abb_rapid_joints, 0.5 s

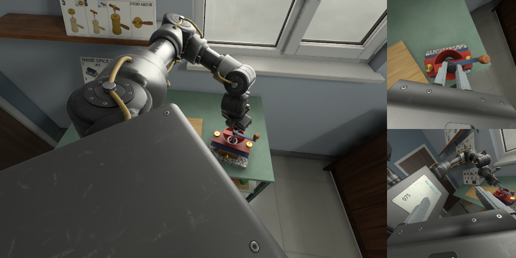R joints 49 37 -16 126 -63 42 -79, 362 -102 602, -37 93 -7, 88 32 -36, 110. L joints 79 54 -103 118 -67 -37 -17, 480 356 230, 35 8 -93, 22 -97 0, 21. Torso joints 942. Head 60 54. Camera 87 63 829, 30 51 -81, 86 -51 0
T_ROB_R: MoveAbsJ [48.6,36.7,-16.5,125.5,-63.1,42.0,-78.6], vmax, fine, tool0;
T_ROB_R: g_MoveTo 110.0;
T_ROB_L: MoveAbsJ [78.7,54.0,-103.3,118.3,-66.6,-36.6,-17.3], vmax, fine, tool0;
T_ROB_L: g_MoveTo 21.3;
Set_torso [942.2];
Set_head [59.5,53.9];

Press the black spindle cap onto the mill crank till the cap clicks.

T_ROB_L: MoveAbsJ [76.9,53.8,-103.4,116.8,-64.5,-37.6,-19.3], vmax, fine, tool0;
T_ROB_L: g_MoveTo 9.9;
